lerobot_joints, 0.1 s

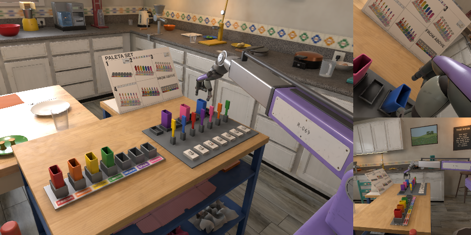R joints 23 93 262 17 -59 -29, 847 -268 116, 1 0 -100, 100 3 1, 37, tips 15 9 122, 15 86 123, 6 36 87, -8 31 78, -18 32 70. Torso joints 636. Base. Camera 25 564 589, 69 -57 -46, -62 -78 4
{"j1.pos": 22.7, "j2.pos": 93.1, "j3.pos": 262.3, "j4.pos": 16.9, "j5.pos": -59.4, "j6.pos": -28.6, "grip.pos": 40, "thumb_x.pos": 15.3, "thumb_y.pos": 8.8, "thumb_z.pos": 122.0, "index_x.pos": 15.0, "index_y.pos": 86.0, "index_z.pos": 122.6, "middle_x.pos": 6.4, "middle_y.pos": 36.1, "middle_z.pos": 87.1, "ring_x.pos": -8.4, "ring_y.pos": 31.3, "ring_z.pos": 77.9, "little_x.pos": -18.4, "little_y.pos": 32.2, "little_z.pos": 70.1, "t1.pos": 636.5, "forward.pos": 0.0, "left.pos": 0.0, "turn_left.pos": 0.0}

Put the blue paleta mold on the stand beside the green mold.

{"j1.pos": 22.7, "j2.pos": 92.3, "j3.pos": 264.7, "j4.pos": 16.9, "j5.pos": -59.2, "j6.pos": -29.3, "grip.pos": 40, "thumb_x.pos": 15.2, "thumb_y.pos": 9.7, "thumb_z.pos": 122.0, "index_x.pos": 14.9, "index_y.pos": 85.2, "index_z.pos": 122.8, "middle_x.pos": 6.4, "middle_y.pos": 36.1, "middle_z.pos": 87.2, "ring_x.pos": -8.4, "ring_y.pos": 31.2, "ring_z.pos": 77.6, "little_x.pos": -18.0, "little_y.pos": 31.8, "little_z.pos": 69.6, "t1.pos": 636.4, "forward.pos": 0.0, "left.pos": 0.0, "turn_left.pos": 0.0}
